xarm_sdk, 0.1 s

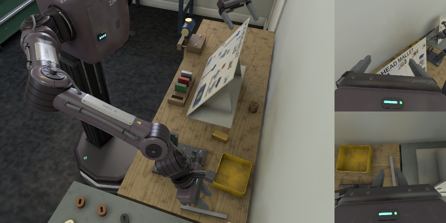R 728 -264 89, 50 19 -84, 32 -95 -2, 34. L 517 362 311, 80 -40 -45, -47 -88 -4, 110. Base. Camera 821 -603 878, -38 54 -75, 82 57 0
right.set_servo_cartesian([727.6, -264.1, 89.5, -178.6, -32.4, 17.9])
right.set_gripper_position(259)
left.set_servo_cartesian([516.5, 361.7, 310.5, -174.8, -63.2, -32.5])
left.set_gripper_position(850)
base.move(0.0, 0.0, 0.0)

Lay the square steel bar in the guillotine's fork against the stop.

right.set_servo_cartesian([745.0, -260.9, 71.2, -179.6, -34.5, 21.2])
left.set_servo_cartesian([516.5, 361.4, 310.5, -174.7, -63.2, -32.6])
